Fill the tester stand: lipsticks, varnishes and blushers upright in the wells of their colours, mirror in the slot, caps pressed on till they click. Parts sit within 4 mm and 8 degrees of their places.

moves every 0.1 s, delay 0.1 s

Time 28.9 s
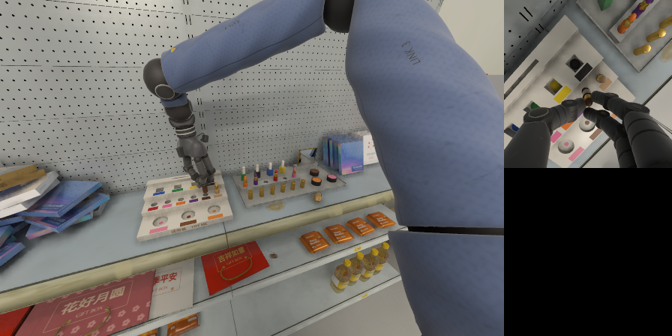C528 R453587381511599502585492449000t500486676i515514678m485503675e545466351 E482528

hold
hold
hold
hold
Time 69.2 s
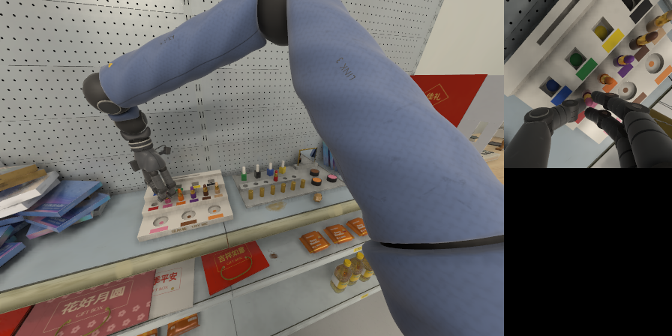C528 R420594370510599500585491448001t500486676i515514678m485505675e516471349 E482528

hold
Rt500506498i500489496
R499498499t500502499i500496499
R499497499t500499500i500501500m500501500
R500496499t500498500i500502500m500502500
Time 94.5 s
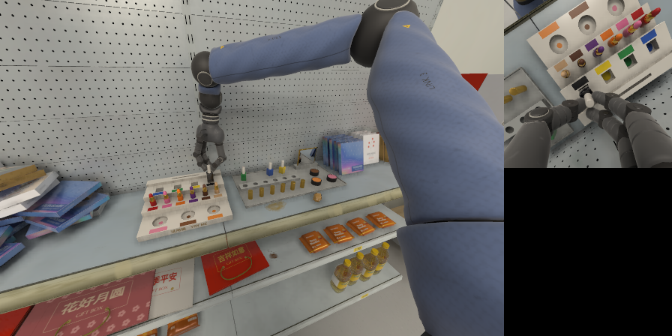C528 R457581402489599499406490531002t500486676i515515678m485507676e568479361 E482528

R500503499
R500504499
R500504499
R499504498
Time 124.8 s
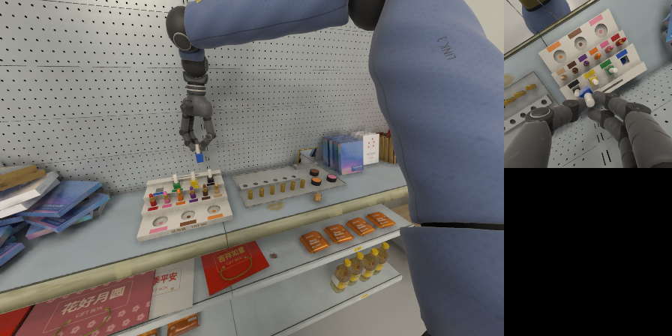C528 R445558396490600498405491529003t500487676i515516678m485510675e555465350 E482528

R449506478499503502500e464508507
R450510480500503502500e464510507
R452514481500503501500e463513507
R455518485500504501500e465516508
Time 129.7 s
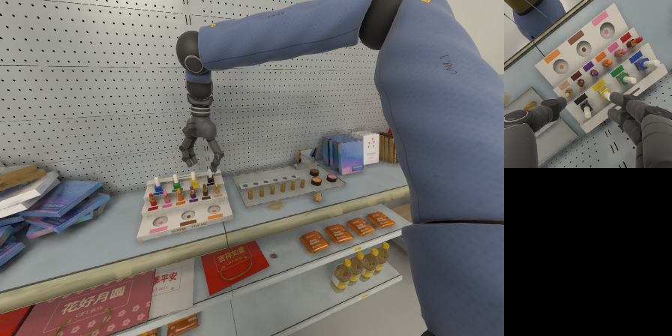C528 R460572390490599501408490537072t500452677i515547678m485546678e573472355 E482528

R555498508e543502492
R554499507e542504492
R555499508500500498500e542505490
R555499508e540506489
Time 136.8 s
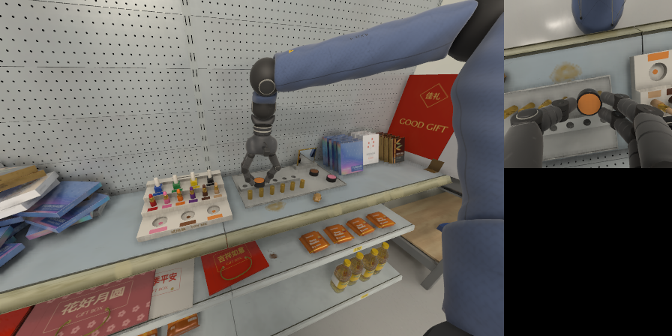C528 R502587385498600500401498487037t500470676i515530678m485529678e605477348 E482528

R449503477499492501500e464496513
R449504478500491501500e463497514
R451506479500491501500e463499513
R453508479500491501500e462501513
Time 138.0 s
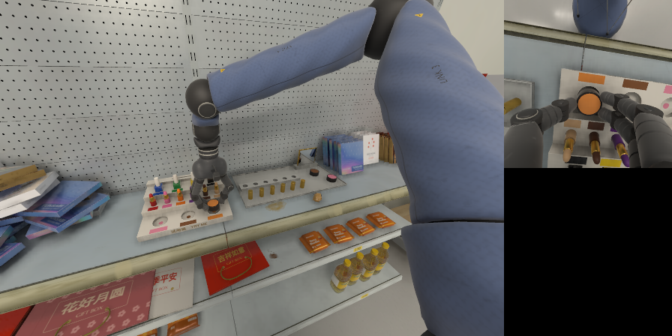C528 R465600369497600498409497460037t500470676i515530678m485529678e571476359 E482528

hold
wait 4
R500499498
R500500497501500501500
R500501497
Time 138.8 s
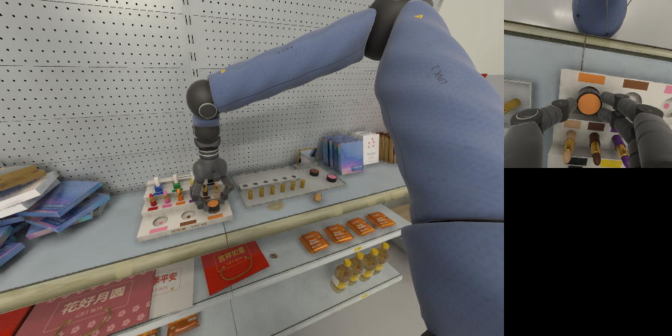C528 R465600368497600499409496460037t500470676i515530678m485529678e572477359 E482528

R500502498
R499503498
R499503498
R499502499
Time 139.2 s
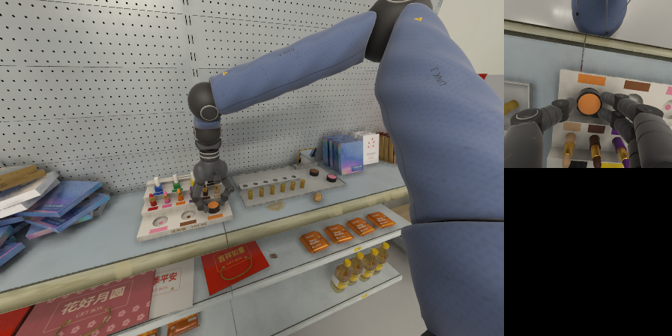C528 R465602368496600499409496460037t500470676i515530678m485529678e572478359 E482528

R500502499
hold
R499500498
hold
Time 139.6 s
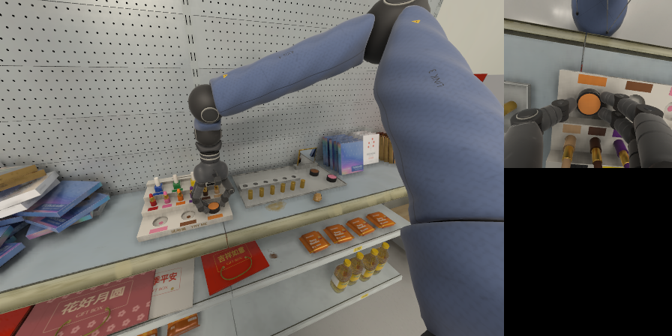C528 R465602368496600499409496460037t500470676i515530678m485529678e571478360 E482528

R499499499
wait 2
Rt500507498i500494498m500496499
R500498498t500502500i500498500m500499500
R499497498t500499500i500501500m500501500
R500496499t500498500i500502500m500502500
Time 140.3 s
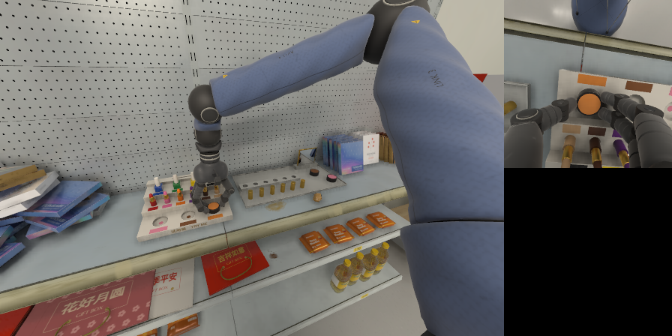C528 R465602368496600499409496460038t500469677i515531678m485530678e572478360 E482528

R503492501t500497500i500503500m500503500
R508488504t500496500i500504500m500504500
R520485511t500488500i500512500m500512500
R532485519t500485500i500514500m500514500e534498491
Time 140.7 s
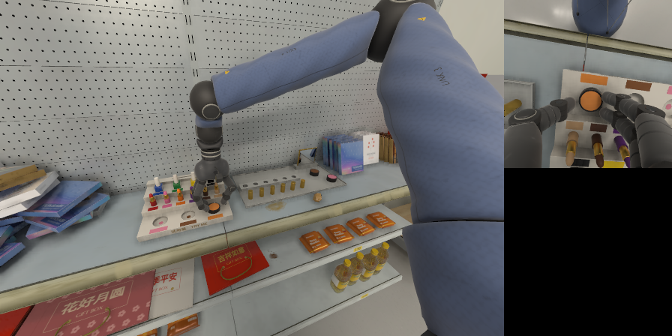C528 R468599370496600499409496460046t500466677i515534678m485533678e577477358 E482528

R541486524i500511500m500512500e540499489
R546488527e541502489
R547491528e540504490
R547493528e537505490
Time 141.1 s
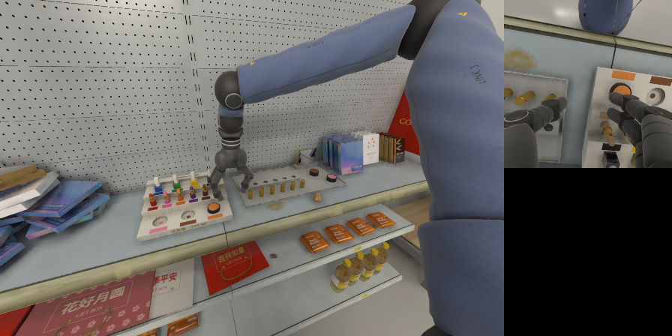C528 R486594381495600499409495460072t500452677i515546678m485546678e594477353 E482528

R547493528e535505489
R547494528e533507490
R548495528e531508490
R548496528e529508490
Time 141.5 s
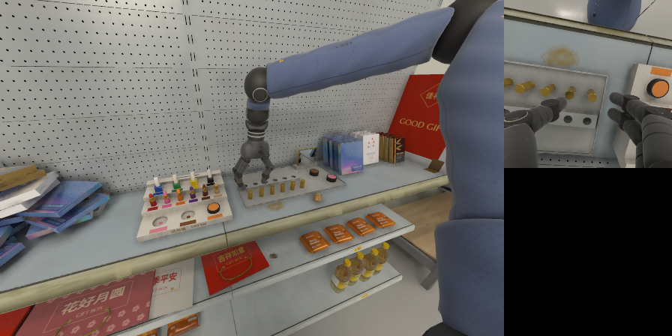C528 R506592393495600499409495460072t500452677i515546678m485546678e609480348 E482528

R548496528e526508491
R548496528e524507491
R548496529e521508492
R548497529e519508493
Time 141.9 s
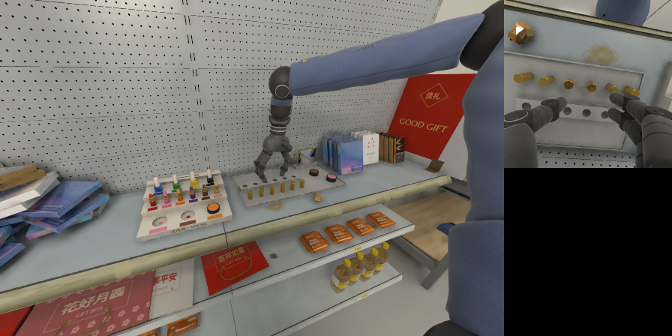C528 R527591406495600498409495460072t500452677i515546678m485546678e620483344 E482528

R547498528e516508494
R547498528e514507495
R548499529e512507496
R548498528e510507498
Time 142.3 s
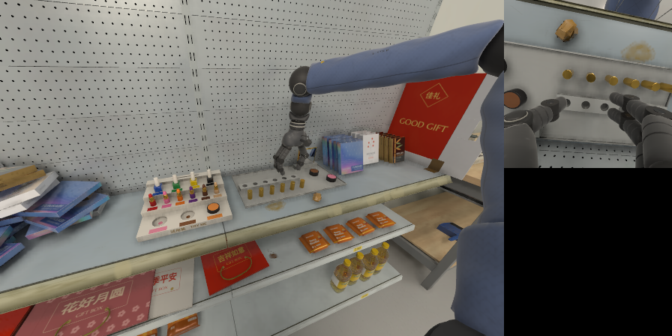C528 R547591418495600498409495460072t500452677i515546678m485546678e627486341 E482528

R548499528e508507499
R546500528e505506501
R543500526
R537500522
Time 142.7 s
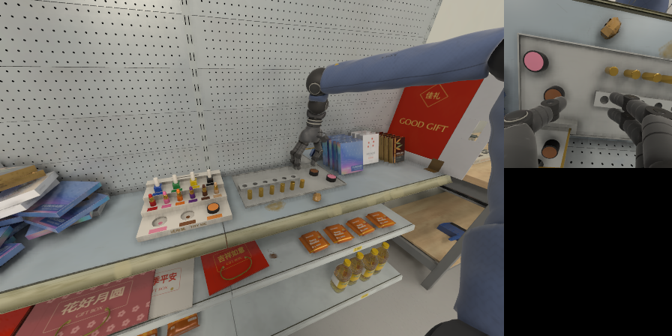C528 R568591431495600498409495460072t500452677i515546678m485546678e631489340 E482528

R530502518
R523504513e501511507
R512506507e501511507
R502506502
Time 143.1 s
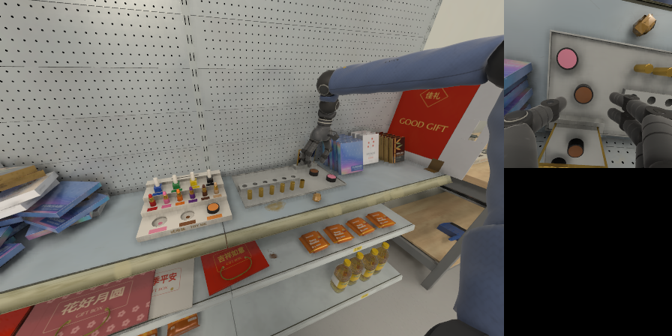C528 R580593438495600498409495460072t500452677i515546678m485546678e632492341 E482528

R498502499
hold
hold
hold
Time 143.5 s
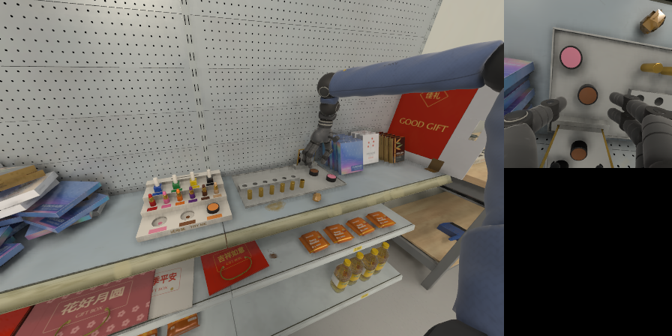C528 R580595439496600499409496460072t500452677i515546678m485546678e632493341 E482528

R500499499500499500500
hold
hold
hold
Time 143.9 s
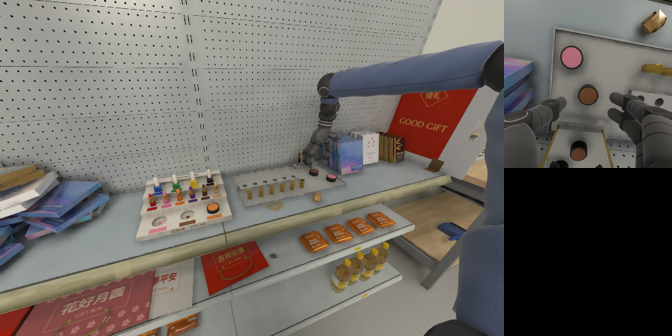C528 R580595439496600499409496459072t500452677i515546678m485546678e632493342 E482528

R499505498500501499500t500509500i500492500m500492500
R499513498t500512500i500488500m500488500
R499518499t500512500i500488500m500488500
R499517499t500512500i500488500m500488500
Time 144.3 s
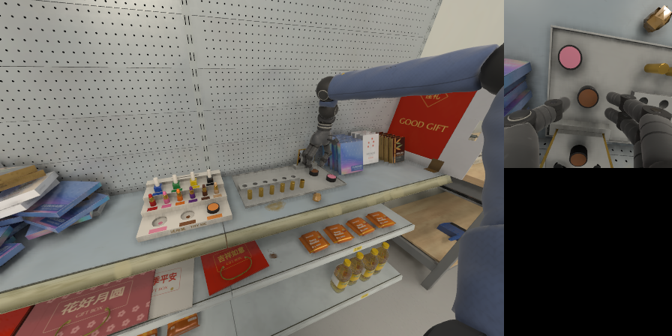C528 R580600439497600498409497460053t500462677i515537678m485537678e632495343 E482528

R499514499t500502500i500499500m500499500
R499509499t500505499i500496499m500496499
R500505498t500504500i500495500m500495500
R500502498t500505499i500496499m500496499e502508504
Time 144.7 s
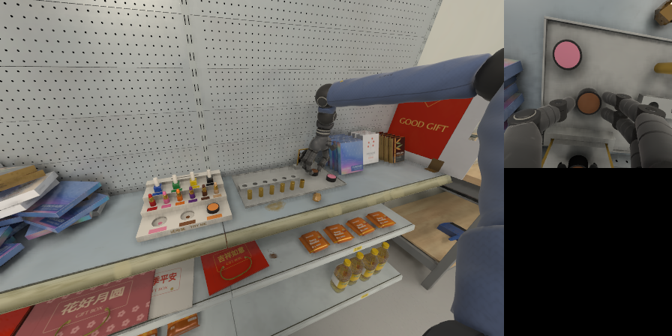C528 R580605439497600498409497460041t500468676i515532678m485531678e633498344 E482528

Rt500507498i500495499m500495499e501507504
R499499499t500509497i500493498m500494498
hold
Ri500492499m500494499
Rt500508498
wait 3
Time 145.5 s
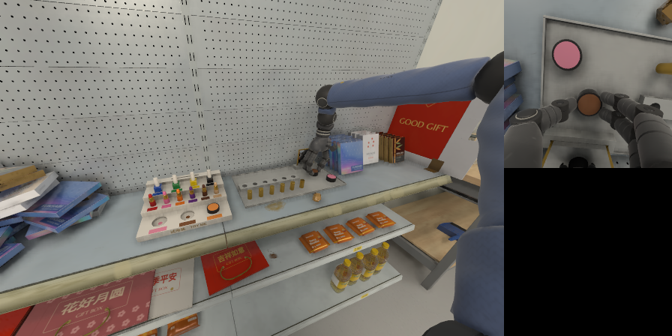C528 R580605439497600498409497460037t500470676i515530678m485529677e634499344 E482528

R499496499e500506504
R499493499e501507503
R500490498e500503502
R500487498e499500501
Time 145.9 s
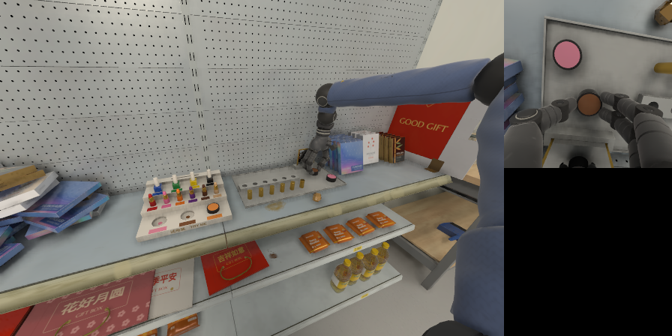C528 R580603438497600498409497460037t500470676i515530678m485529678e635500344 E482528

R499488499
R499492499
hold
hold
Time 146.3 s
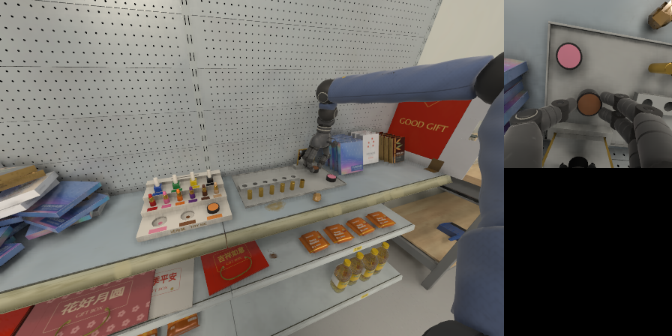C528 R580601439497600499409497460037t500470676i515530678m485529678e634499344 E482528

hold
R496493496
R490488493
R477485486
R465486480
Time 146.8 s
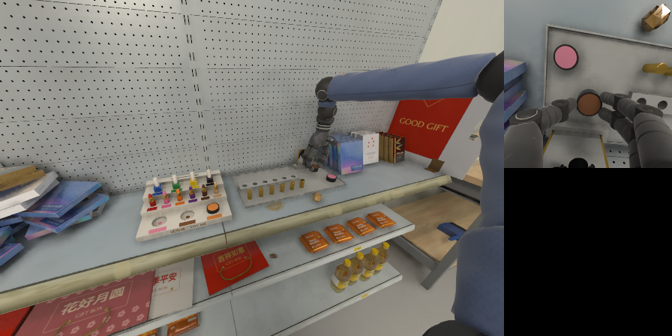C528 R575597436497600499409497460037t500470676i515530678m485529678e634497343 E482528

R457488475e490491503
R452490472e488490504
R450492471e487492505
R451494471499500501500e486495507
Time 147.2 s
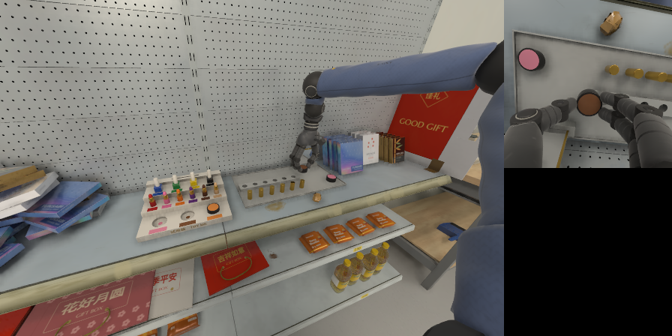C528 R556594425498600499409498460037t500470676i515530678m485529678e630493344 E482528

R451494471e485496508
R451495471e484496509
R450496471e482495510
R450496471e480495510
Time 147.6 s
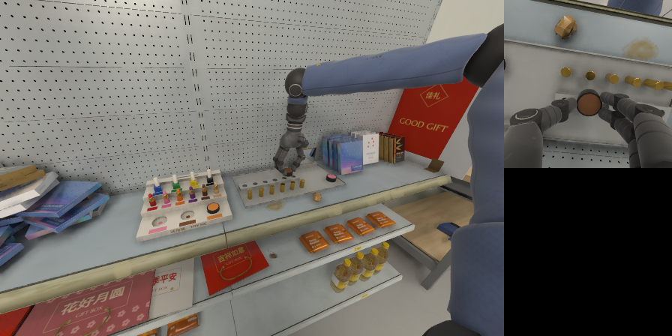C528 R535592413498600499409497460037t500470676i515530678m485529678e622489347 E482528

R451496472e479495511
R451497471499500501500e477495511
R450498471e475495512
R450499471e473496512
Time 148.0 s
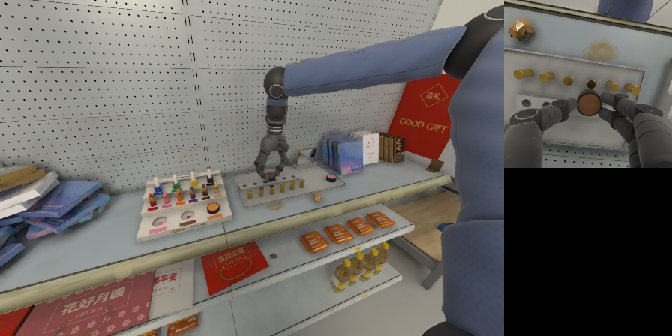C528 R515592401498600498409497460037t500470676i515530678m485529678e611485351 E482528

R450498472e472496512
R450498471499499501500e470496512
R450499471e468497512
R449500471e467497511
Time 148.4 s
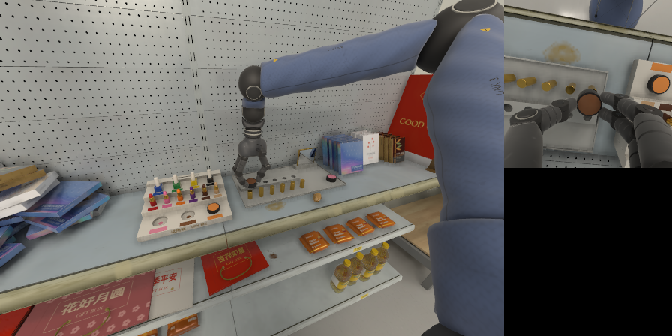C528 R494591389498600498409497459037t500470676i515530678m485529678e597482355 E482528

R449500471e465498511
R450501471e465498511
R450501471499500501500e463499511
R450501472e462500510
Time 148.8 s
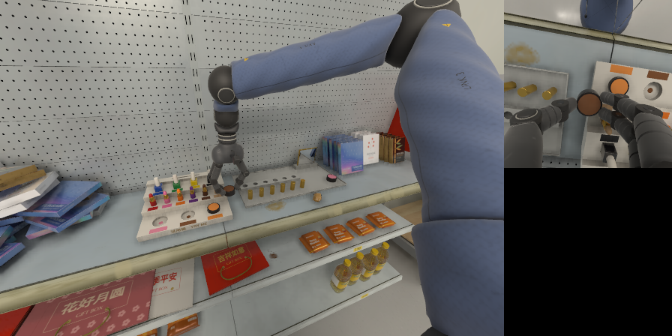C528 R473592377498600498409497459037t500470676i515530678m485529678e580480359 E482528

R451503472e461501509
R452504472e460501507
R456504474e463503506
R461506477e467506507
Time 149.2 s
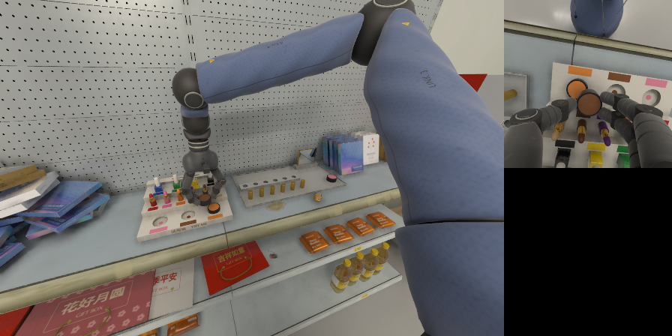C528 R454594366498600497409497459037t500470676i515530678m485529678e562479361 E482528

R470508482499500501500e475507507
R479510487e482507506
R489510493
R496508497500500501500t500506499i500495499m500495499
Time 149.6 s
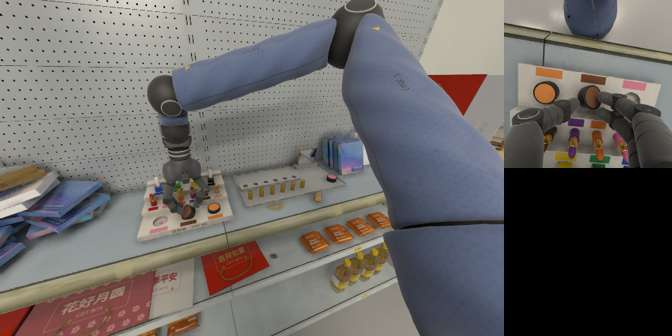C528 R444599361497600496409496459025t500477674i515524677m485525677e553481363 E482528

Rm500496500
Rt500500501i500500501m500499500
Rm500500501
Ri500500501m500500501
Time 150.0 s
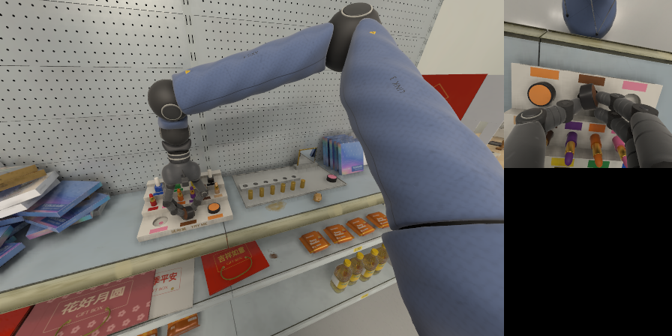C528 R444600361496600496409495459021t500479674i515523677m485522677e553482364 E482528

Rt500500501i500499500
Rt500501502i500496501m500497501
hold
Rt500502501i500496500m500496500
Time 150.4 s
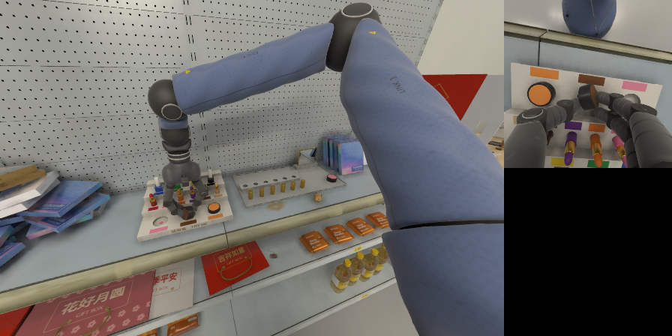C528 R444600361496600496409495459020t500479676i515521678m485521678e553482364 E482528

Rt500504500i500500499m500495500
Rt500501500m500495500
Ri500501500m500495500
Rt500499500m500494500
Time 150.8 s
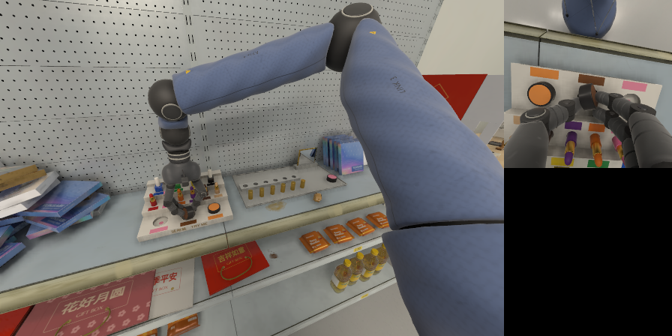C528 R444600361496600496409495459017t500480677i515521678m485518679e553482364 E482528

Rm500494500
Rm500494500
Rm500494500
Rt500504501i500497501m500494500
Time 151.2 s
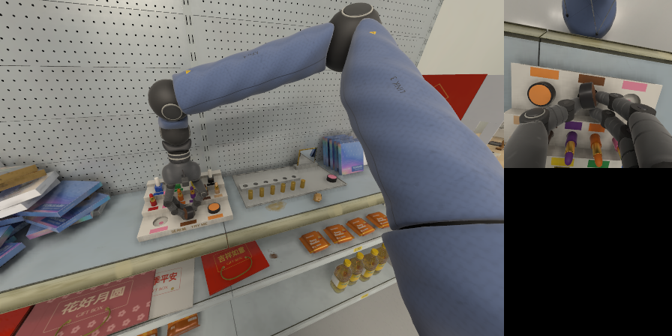C528 R444600361496600496409495459015t500479677i515522678m485512679e553482364 E482528

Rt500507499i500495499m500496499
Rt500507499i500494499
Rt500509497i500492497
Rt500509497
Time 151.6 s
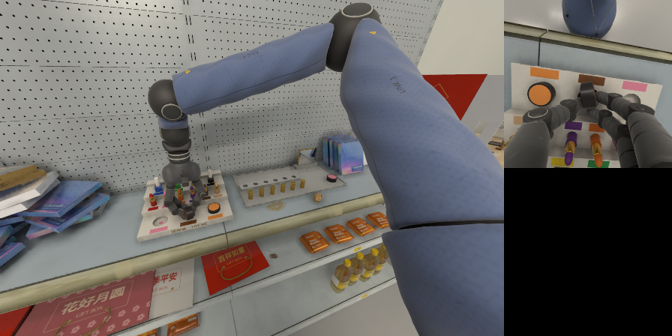C528 R444600361496600496409495459009t500483677i515521679m485508678e553482364 E482528

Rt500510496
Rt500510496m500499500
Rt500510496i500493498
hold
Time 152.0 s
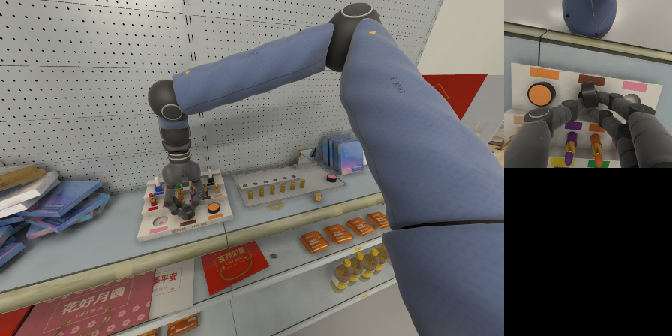C528 R444600361496600496409495459007t500486676i515522679m485509678e553482364 E482528

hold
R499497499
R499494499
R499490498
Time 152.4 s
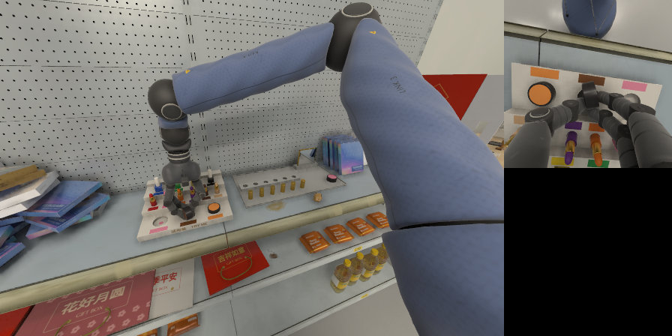C528 R444599361496600496409495459007t500487676i515523680m485509679e553481364 E482528

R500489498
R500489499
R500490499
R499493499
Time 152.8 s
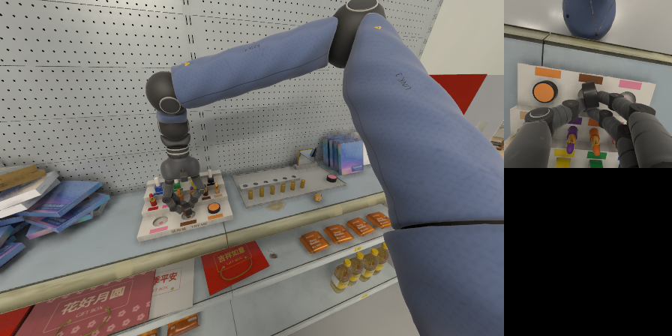C528 R444595361496600496409495459007t500487676i515523680m485509679e554480362 E482528

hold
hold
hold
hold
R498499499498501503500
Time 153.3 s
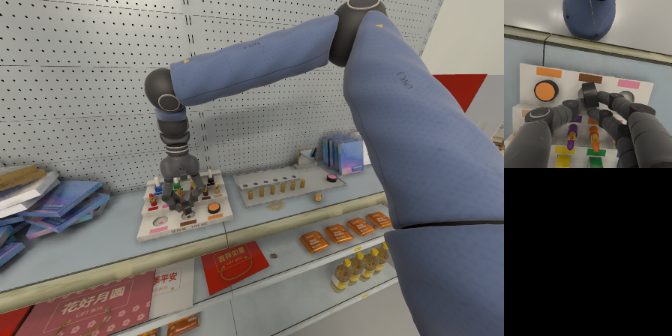C528 R444594361496600496409495459007t500487676i515523680m485509679e554479362 E482528

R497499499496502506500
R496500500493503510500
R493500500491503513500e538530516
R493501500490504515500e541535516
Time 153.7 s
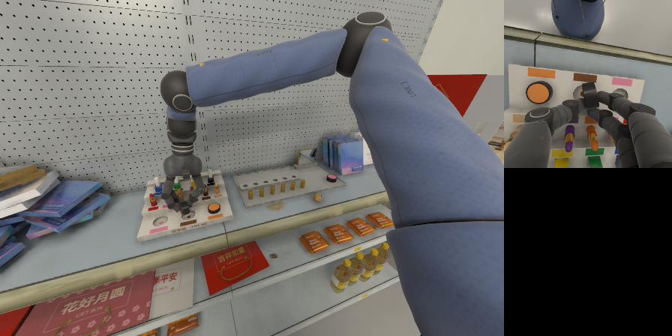C528 R442595361483598488409480464007t500487676i515523680m485509679e565488367 E482528

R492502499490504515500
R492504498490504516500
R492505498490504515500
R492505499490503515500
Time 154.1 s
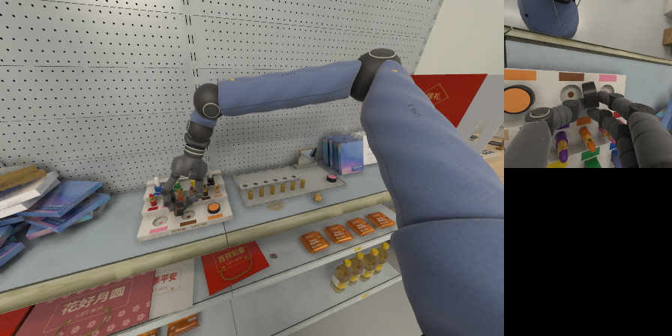C528 R438596360462589476414456474007t500487676i515523680m485509679e580504373 E482528

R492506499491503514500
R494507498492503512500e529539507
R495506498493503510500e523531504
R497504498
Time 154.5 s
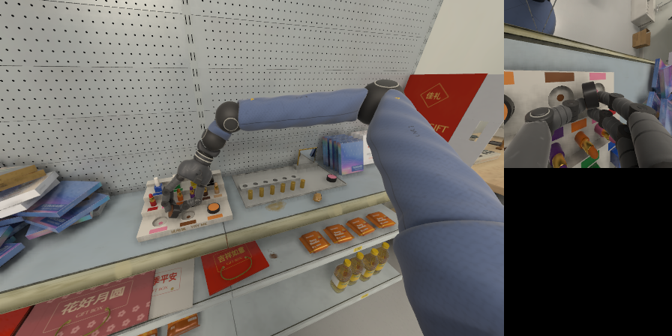C528 R435599360447578468422440484007t500487676i515523680m485509679e591519376 E482528

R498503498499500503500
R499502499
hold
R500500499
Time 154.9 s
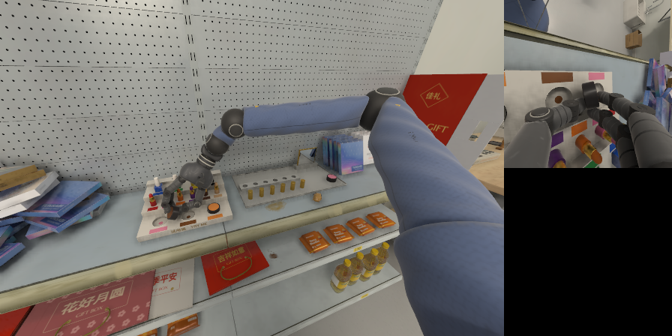C528 R435600360445577467423438484007t500487676i515523680m485509679e592521377 E482528

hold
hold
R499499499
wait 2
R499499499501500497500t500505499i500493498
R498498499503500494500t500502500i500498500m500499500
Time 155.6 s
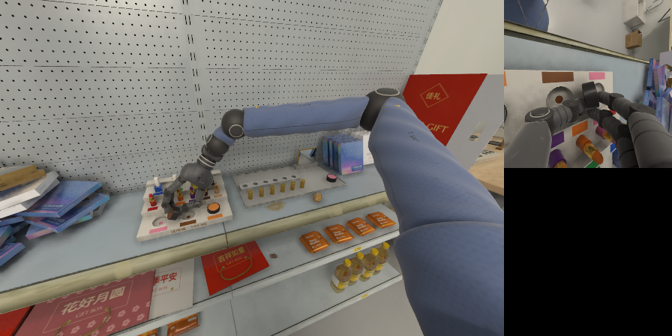C528 R435601360445577467423438484007t500487676i515523680m485509679e591521377 E482528

R497497499504500493500t500499500i500501500m500501500
R498497498504500493500t500498499i500502500m500502500
R499498499504501493500t500497499i500503499m500504500
R499497499504501493500t500496500i500504500m500505500
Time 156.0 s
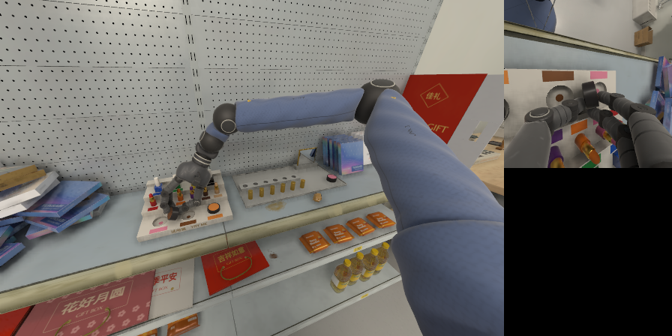C528 R434600361452583472418447481010t500485676i515525680m485510679e585513376 E482528

R499498499504500494500t500488501i500510499m500517500
R499498499505500493500t500480501i500516499m500523500
R499498499505500493500t500474500i500522498m500528499
R498498499504500493500t500478500i500518499m500524500
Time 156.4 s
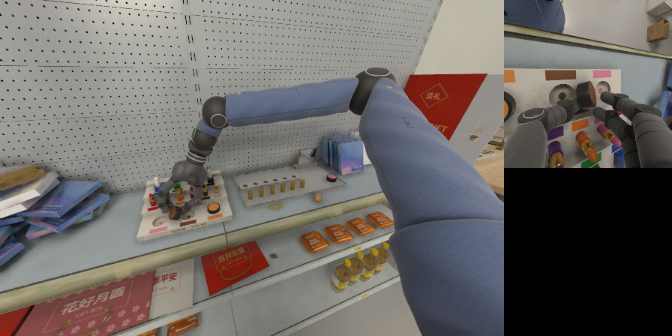C528 R434600361460589477413456479040t500470677i515536679m485528679e577506375 E482528

R499499499504500493500i500509499m500515499e481482495
R500499499504500493500i500501500
R500499499504500493500i500498500
R499499499504500493500m500501500
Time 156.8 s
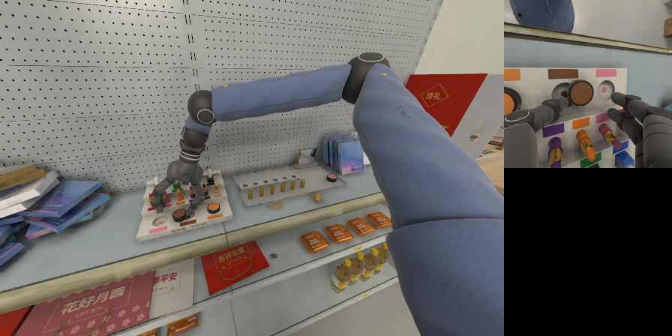C528 R435600361469593482409465477072t500453677i515549678m485546678e569499373 E482528

R499500499504500493500t500499500
R499499500504500493500
R499500500505500493500t500498500
R499500500505500494500
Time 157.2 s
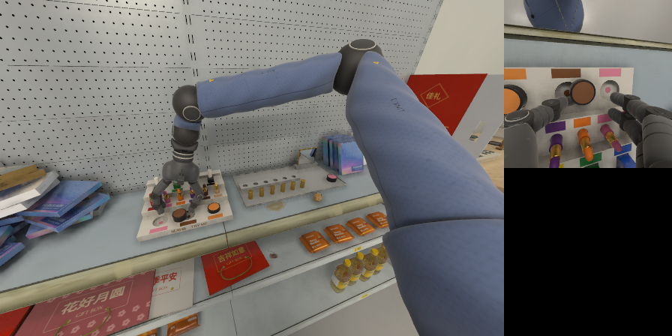C528 R435600362478597487406476475071t500454677i515548678m485547678e561493370 E482528

R499500500504500494500t500496500
R500500499504500493500t500498500
R499501498504500493500
R498501498504500492500
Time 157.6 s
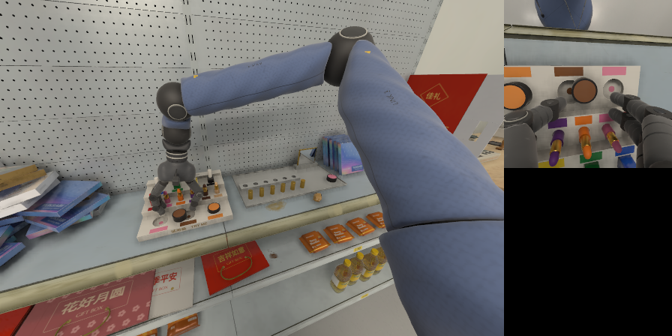C528 R435600362486599493405485474075t500451677i515548678m485549678e553488368 E482528

R498502499504500492500t500501500m500497501
R498502499504500492500e473487491
R499502500
R500502500501501496500m500497501
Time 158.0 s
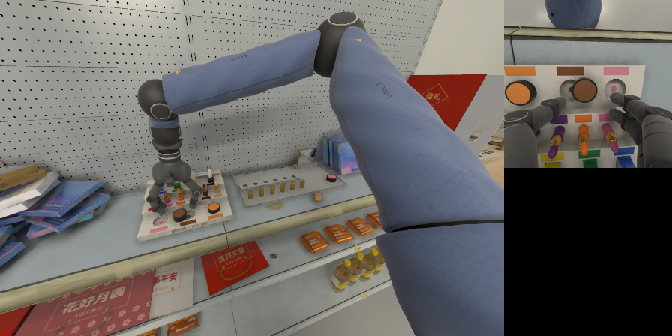C528 R435599362494600499404494473074t500451677i515548678m485548677e545483365 E482528

Rm500497501
R500502500
Rm500496501
Rm500495501
